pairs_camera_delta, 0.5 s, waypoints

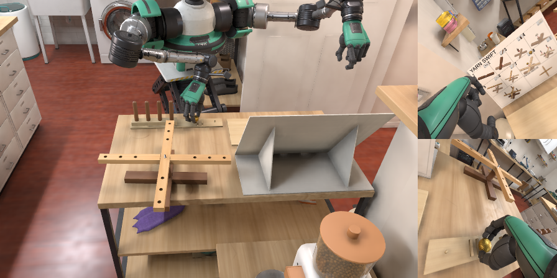R -54 -87 1307, -3 80 60, -52 51 -69, 28, tips 15 26 124, 23 68 125, 6 70 125, -10 40 65, -21 39 59. L 439 -240 1091, -3 79 61, -7 -61 79, 32, tips 16 -15 109, 16 -80 109, 6 -44 74, -10 -40 66, -22 -39 60. Base. Camera 757, 3 -80 -61

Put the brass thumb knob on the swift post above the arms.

R: position x=+0 y=-17 z=-13 grip=-17 thumb thumb_x=+0 thumb_y=+10 thumb_z=-2 index index_x=+0 index_y=-6 index_z=-1 middle middle_x=+0 middle_y=-6 middle_z=-1 ring ring_x=+0 ring_y=+0 ring_z=-6 little little_x=+1 little_y=+1 little_z=-5 | L: rotation rx=-0.8 ry=+0.1 rz=-0.2 grip=+1 thumb thumb_x=+0 thumb_y=+0 thumb_z=+0 index index_x=+0 index_y=+0 index_z=+0 middle middle_x=+0 middle_y=+0 middle_z=+0 ring ring_x=+0 ring_y=+0 ring_z=+0 little little_x=+1 little_y=+0 little_z=-1 | base forward=+0 left=+0 turn_left=+0.0
